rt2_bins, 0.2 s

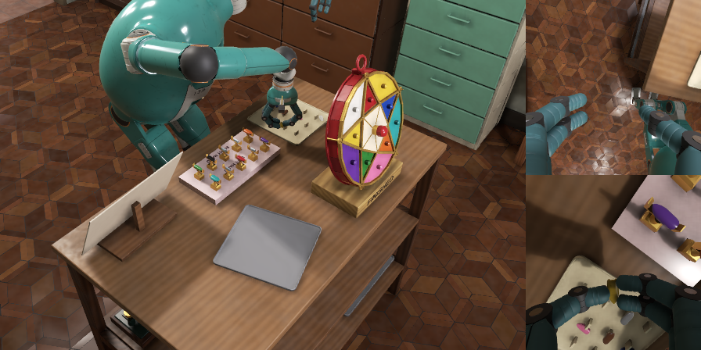R 466 -73 57, 1 0 -100, -87 -49 -1, 6, tips 0 -12 129, 12 11 131, -12 11 131. L 362 379 211, 0 -1 -100, 2 -100 1, 60, tips 0 39 145, 12 -38 146, -12 -38 146. Base. Camera 1063 -1255 1090, -35 64 -68, 87 50 2

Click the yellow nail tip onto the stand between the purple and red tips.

0 126 113 136 127 129 70 255 128 128 128 128 128 128 128 128 128 128 128 128 128 128 128 134 128 128 128 128 128 128 128 128 128 128 128 128
